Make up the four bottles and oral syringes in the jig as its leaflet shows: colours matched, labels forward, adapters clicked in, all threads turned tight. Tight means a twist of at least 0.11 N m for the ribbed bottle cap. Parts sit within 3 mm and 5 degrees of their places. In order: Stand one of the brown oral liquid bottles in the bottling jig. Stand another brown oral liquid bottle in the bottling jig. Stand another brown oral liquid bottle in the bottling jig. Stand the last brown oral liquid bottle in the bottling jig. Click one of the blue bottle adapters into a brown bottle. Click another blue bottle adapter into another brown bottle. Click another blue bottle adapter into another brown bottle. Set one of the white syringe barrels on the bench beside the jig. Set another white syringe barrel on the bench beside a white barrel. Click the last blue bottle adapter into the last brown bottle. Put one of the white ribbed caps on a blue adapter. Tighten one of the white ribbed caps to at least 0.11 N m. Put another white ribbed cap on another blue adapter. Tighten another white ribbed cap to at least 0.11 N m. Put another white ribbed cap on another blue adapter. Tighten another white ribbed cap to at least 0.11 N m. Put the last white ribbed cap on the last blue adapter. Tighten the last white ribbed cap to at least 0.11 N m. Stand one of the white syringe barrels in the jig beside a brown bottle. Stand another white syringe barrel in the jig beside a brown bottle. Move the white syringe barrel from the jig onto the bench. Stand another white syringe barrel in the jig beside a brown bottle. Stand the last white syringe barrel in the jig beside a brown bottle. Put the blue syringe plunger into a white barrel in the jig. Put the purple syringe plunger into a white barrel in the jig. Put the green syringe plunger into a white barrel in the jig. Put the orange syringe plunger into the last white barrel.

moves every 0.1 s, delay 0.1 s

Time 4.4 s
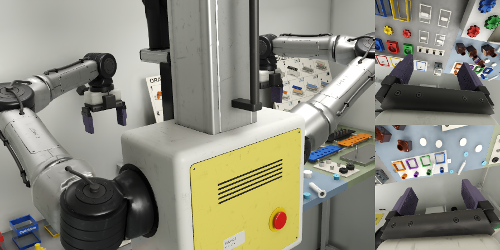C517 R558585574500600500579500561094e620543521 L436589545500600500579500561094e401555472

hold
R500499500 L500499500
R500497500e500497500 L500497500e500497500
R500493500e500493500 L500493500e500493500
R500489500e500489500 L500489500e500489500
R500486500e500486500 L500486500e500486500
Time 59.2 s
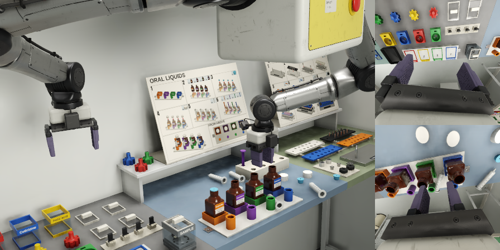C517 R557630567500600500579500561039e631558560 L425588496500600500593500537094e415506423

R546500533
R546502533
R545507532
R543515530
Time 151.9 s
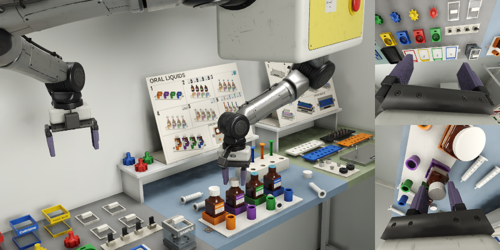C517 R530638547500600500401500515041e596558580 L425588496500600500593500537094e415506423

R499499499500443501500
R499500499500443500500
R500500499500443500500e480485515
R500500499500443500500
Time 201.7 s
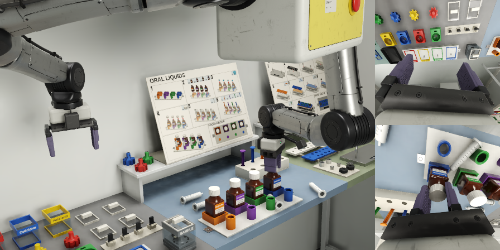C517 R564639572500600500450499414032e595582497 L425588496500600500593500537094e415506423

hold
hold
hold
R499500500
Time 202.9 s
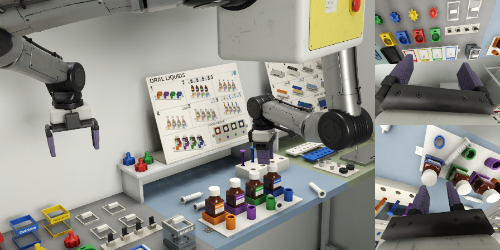C517 R552631569512599497470500405033e592584502 L426588496500600500593500537094e415506423

R444498485497470486500e475504524
R445499485498470485500e471503524
R445500486500470485500e468501524
R446505488502470486500e467500523
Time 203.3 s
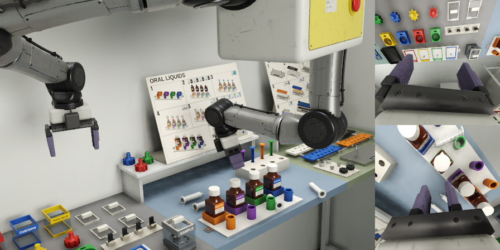C517 R528630562534594505514500401033e579585512 L425588496500600500593500537094e415506423

R449512488503471486500e465498520
R455523490504473487500e466496517
R463532493505475490500e468494513
R475535495505480493500e474494510
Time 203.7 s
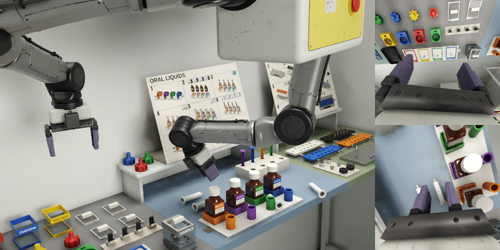C517 R509639557545585528553500415033e564583519 L425588496500600500593500537094e415506423

R484531497503487495500
R492520499501493498500
hold
hold
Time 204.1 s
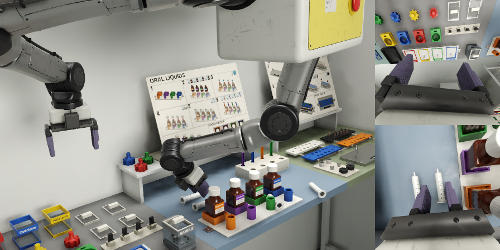C517 R505648556545582536563500423033e558581521 L425588496500600500593500537094e415506423

hold
R501511499
R501521499
R501525499
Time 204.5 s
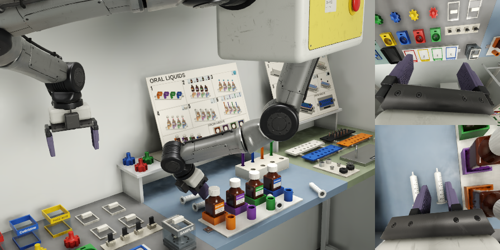C517 R505652556544582536563500423033e557581521 L425588496500600500593500537094e415506423

R500522500
R501513500
R501504500
hold
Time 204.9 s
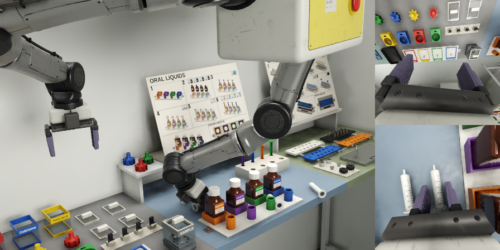C517 R505658556544582536563500423033e554580522 L425588496500600500593500537094e415506423

R500500500500501500467
hold
hold
hold
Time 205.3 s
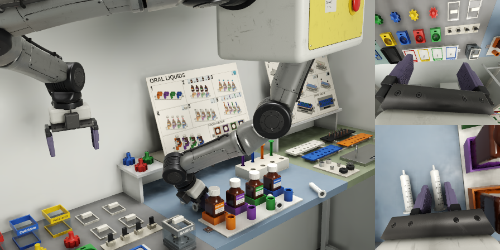C517 R505658556545582536563500422021e554580522 L425588496500600500593500537094e415506423

hold
hold
hold
hold
R500486498498500503500
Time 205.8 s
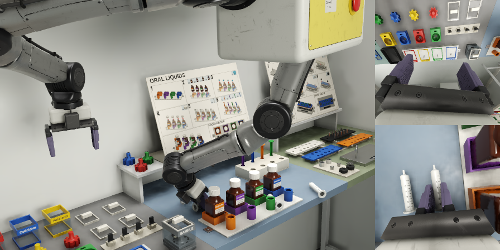C517 R505658556545582536563500422017e554580522 L425588496500600500593500537094e415506423

R502470495496501506500
R506459491493502510500
R507452487490503513500e539509484
R508450483488504517500e538506482
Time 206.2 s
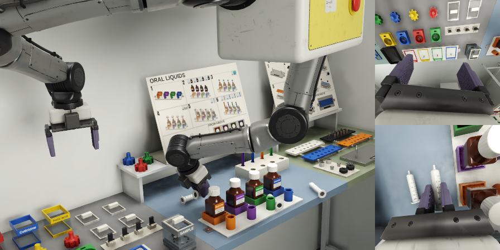C517 R507642552533591526561501420017e568584517 L425588496500600500593500537094e415506423

R510452480486505520500e536504477
R513458474483506524500e537501469
R515466469482506529500e540498462
R516477467481507532500e543493457
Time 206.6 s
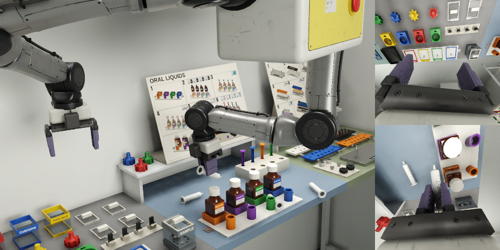C517 R512624542500600501554501416017e585584504 L425588496500600500593500537094e415506423

R517486466481507533500e544488455
R516496466482507533500e546483457
R516506466483507533500
R515520471486506531500
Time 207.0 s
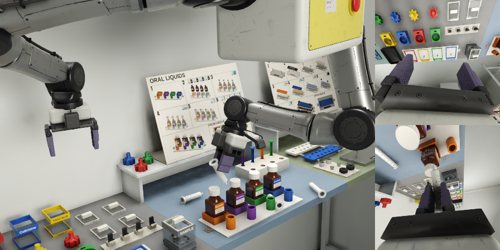C517 R519622528454585476545500411017e604578487 L425588496500600500593500537094e415506423

R512530478489506527500
R509532486492505519500
R506528491495503512500
R503517495498502506500
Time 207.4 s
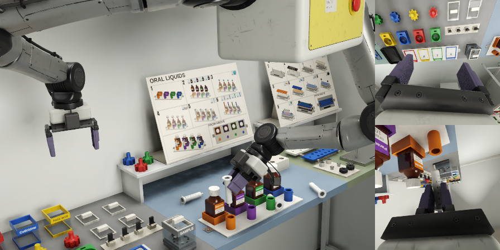C517 R523633521430566471539500408017e612574484 L425588496500600500593500537094e415506423

R501507498
hold
hold
hold
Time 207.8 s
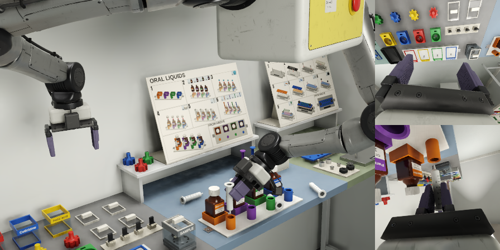C517 R524636521428563471538501407016e613574484 L425588496500600500593500537094e415506423

hold
hold
R499499499
hold
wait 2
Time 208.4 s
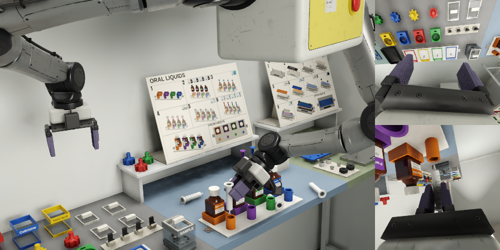C517 R524636520428563471538501407016e613574484 L425588496500600500593500537094e415506423

R501503500
R502505500
R502505500
R501504500
R500507501
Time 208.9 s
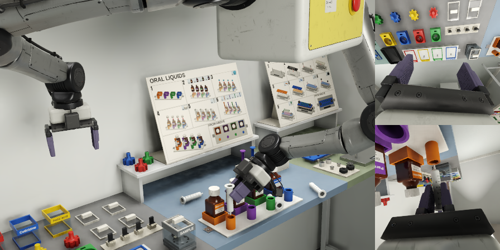C517 R524637520428563471538500407016e613574484 L425588496500600500593500537094e415506423

R500511501
R500512500
R500510499
R500505500
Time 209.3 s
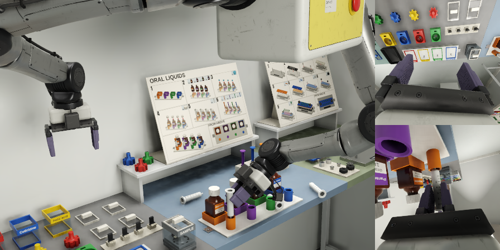C517 R524642520428563471538500407016e612575486 L425588496500600500593500537094e415506423

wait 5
R501500501
hold
hold
R501507501
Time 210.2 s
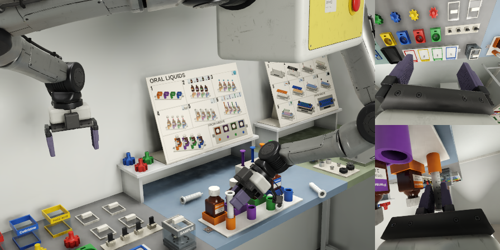C517 R524642520428563471538500408016e612575486 L425588496500600500593500537094e415506423

R501512501
R501512501
R500509501
hold
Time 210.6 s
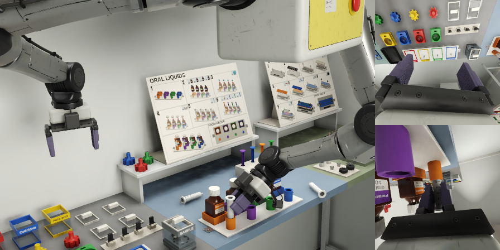C517 R524647520428563471538500408016e610576487 L425588496500600500593500537094e415506423

hold
hold
R501500501501500500520
hold
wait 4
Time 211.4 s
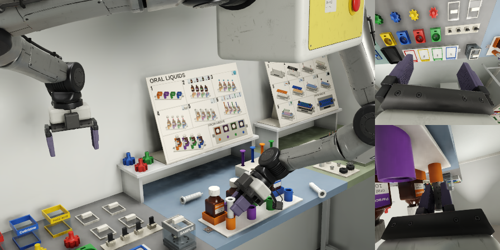C517 R524647520428563471538501408016e610576488 L425588496500600500593500537094e415506423

hold
hold
hold
R499500499
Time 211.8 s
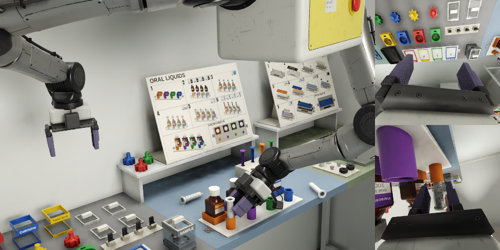C517 R525647521428563471538501408036e610576488 L425588496500600500593500537094e415506423

hold
hold
hold
R500484500
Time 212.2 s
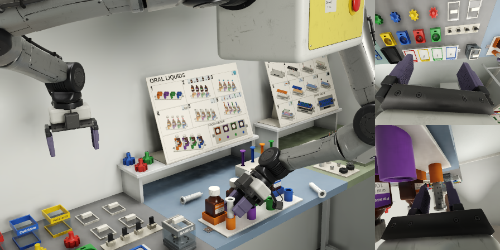C517 R524647520428563471538501408036e610576488 L425588496500600500593500537094e415506423

R500468501500499499496
R498459505502498495500
R492460512504497489500
R483475525510494477500e480513519
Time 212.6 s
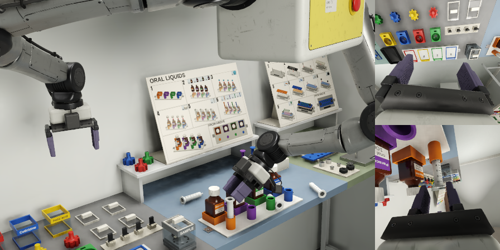C517 R523632523434570471541501409036e612575485 L426588496500600500593500537094e415506423

R476493538515491466500e459523539
R473501548519491461500e444525550
R474502549521491460500e438519554
R475502549523490461500
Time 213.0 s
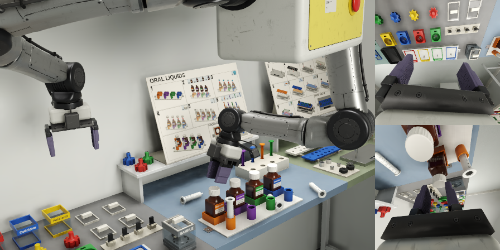C517 R512631541482598490553500415032e590584504 L425588496500600500593500537094e415506423

R475501549524490462500
R475505547523492466500
R476511543520493472500
R481523533512495484500
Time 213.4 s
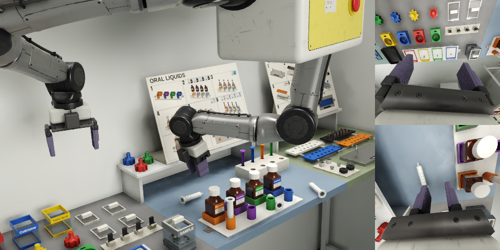C517 R501633560530592524563500422032e564583523 L425588496500600500593500537094e415506423

R485534524505498493500
R490537516e476491516
R492531511e482492513
R496518506
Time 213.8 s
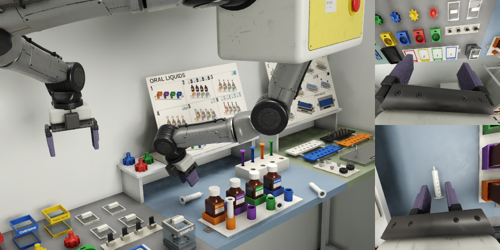C517 R495645568535589529564499423032e554579529 L425588496500600500593500537094e415506423

R498507501
hold
hold
R500510499
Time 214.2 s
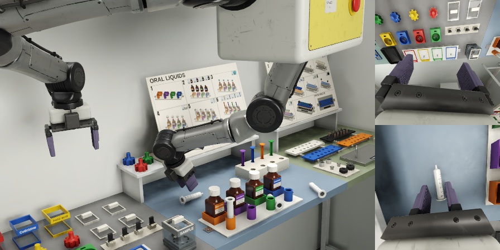C517 R495649569535589529564500423032e551578531 L425588496500600500593500537094e415506423

R500521499
R499525499
R499522500
R499513500501500501500
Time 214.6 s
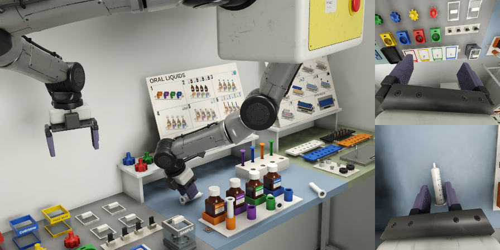C517 R494658569535589529564499423032e545575532 L425588496500600500593500537094e415506423

hold
hold
R500500500500500500467
hold
hold
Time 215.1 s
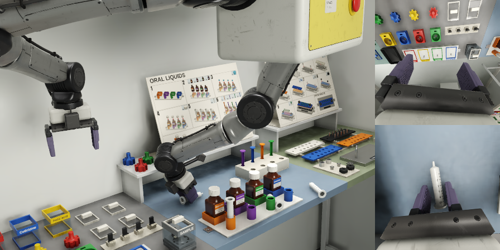C517 R494659569534589530564501423032e544575532 L425588496500600500593500537094e415506423

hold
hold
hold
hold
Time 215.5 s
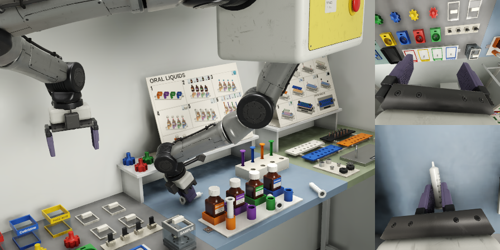C517 R494659569534589530564501424017e544575532 L425588496500600500593500537094e415506423

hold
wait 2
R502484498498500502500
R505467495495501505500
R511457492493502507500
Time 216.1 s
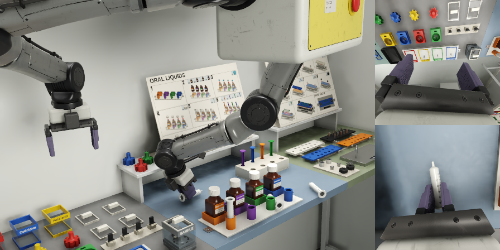C517 R494654568532591527564500423017e547577531 L425588496500600500593500537094e415506423

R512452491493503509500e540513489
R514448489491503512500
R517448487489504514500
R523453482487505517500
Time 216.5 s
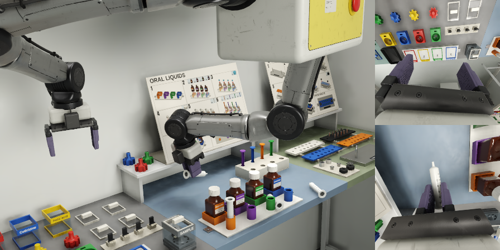C517 R501631563516598512560500420016e568583524 L425588496500600500593500537094e415506423

R527457477485505521500
R534466472483506525500e546503462
R539475468482507528500e552498454
R542486466482507531500
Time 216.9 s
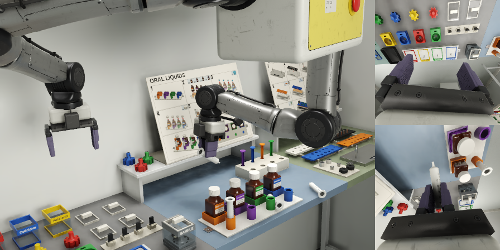C517 R512617554486599491554500416016e582585514 L425588496500600500593500537094e415506423

R542495465482507532500
R540507468484507531500
R537518472486507529500
R531529478488506525500
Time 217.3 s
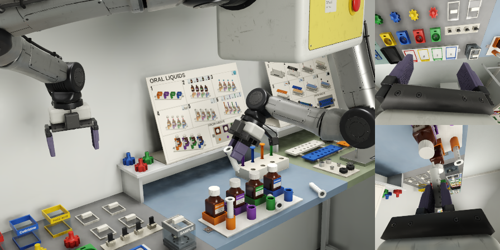C517 R532618539440574470545500411016e609577488 L425588496500600500593500537094e415506423

R524537483491506521500
R516537488494504516500
R511534491496503511500
R506521496498501506500
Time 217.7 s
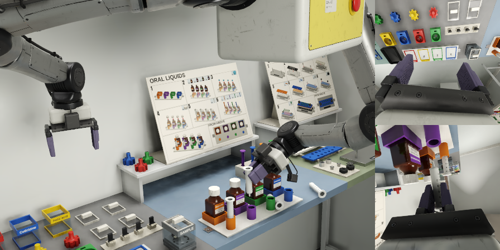C517 R539631534423554467539500408016e613574484 L425588496500600500593500537094e415506423

R502508499
hold
hold
hold
hold
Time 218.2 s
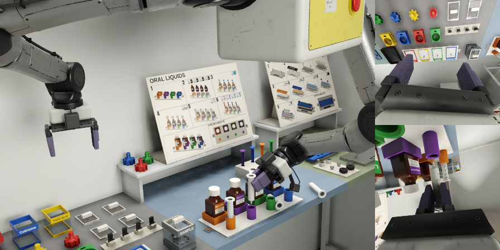C517 R540635533421551467539500408016e613575485 L425588496500600500593500537094e415506423

R500503499
R500507499500500499500
R500511499
R499512500
R500512500
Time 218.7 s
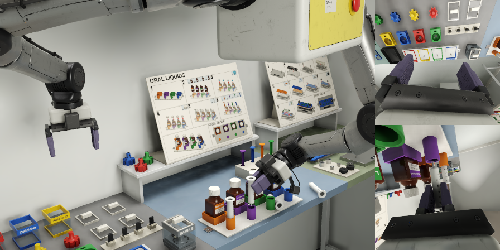C517 R541638533421552467539500408016e612575486 L425588496500600500593500537094e415506423

R500510500
hold
R500502500
hold
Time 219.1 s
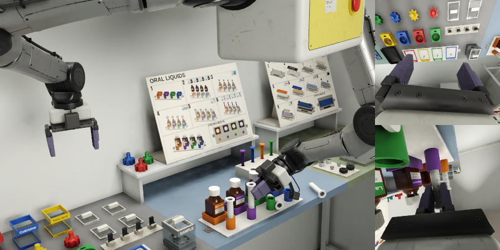C517 R540642533421552467539500408016e611576487 L425588496500600500593500537094e415506423

hold
R500506500
R500511500
R500511500
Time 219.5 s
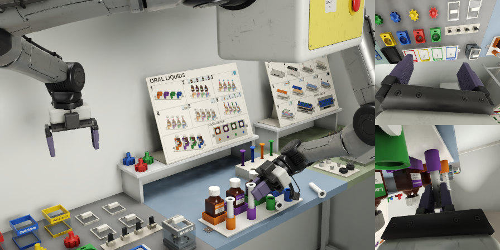C517 R541644533421552467539500408016e610576488 L425588496500600500593500537094e415506423

R500508500
R500505500
hold
hold
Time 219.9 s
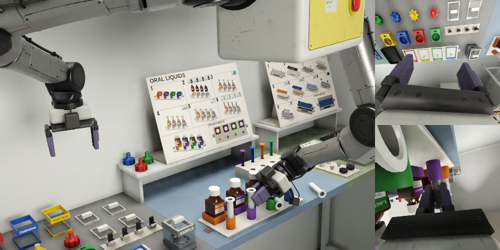C517 R540646533421552467539500408016e609577489 L425588496500600500593500537094e415506423

hold
R500500500500500500521
hold
hold
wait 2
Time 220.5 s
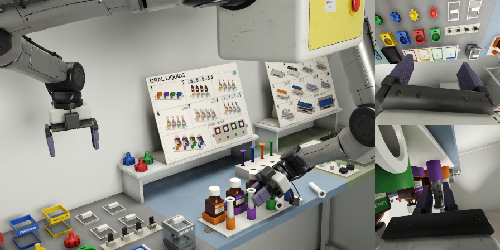C517 R540646533421552467539500408033e609577489 L425588496500600500593500537094e415506423

hold
hold
hold
R500486500
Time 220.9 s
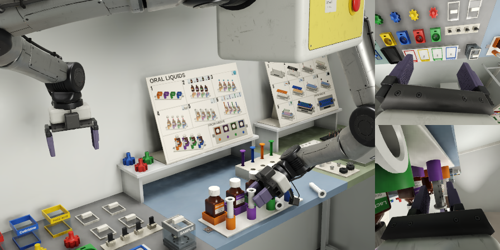C517 R540646533421552467539500408037e609577489 L425588496500600500593500537094e415506423

R502473501501500498480
R510472504504502489500e511490483
R519480508507503478500e511489482
R530495512509504467500e509492487
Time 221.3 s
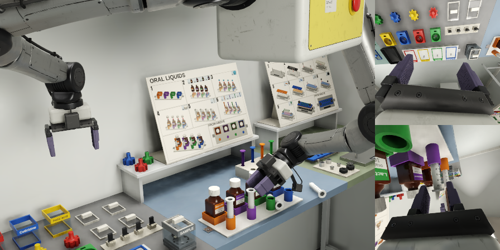C517 R543637534427562471537500407037e613574485 L425588496500600500593500537094e415506423

R539508516510505459500e503496492
R542512518510507456500
R541512517508507458500
R531514513506506466500
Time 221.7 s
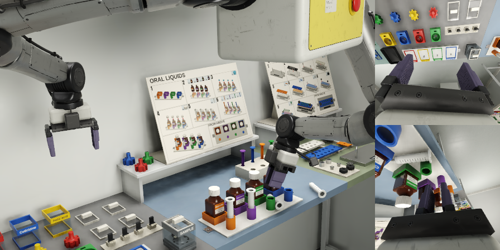C517 R559639541472595488527495404017e614572481 L425588496500600500593500537094e415506423

R521515508503504476500
R510511503501502487500
hold
hold
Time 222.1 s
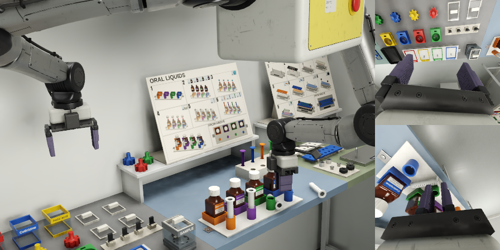C517 R567644545501600493520493402017e609575482 L425588496500600500593500537094e415506423

hold
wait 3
R499501499
hold
hold
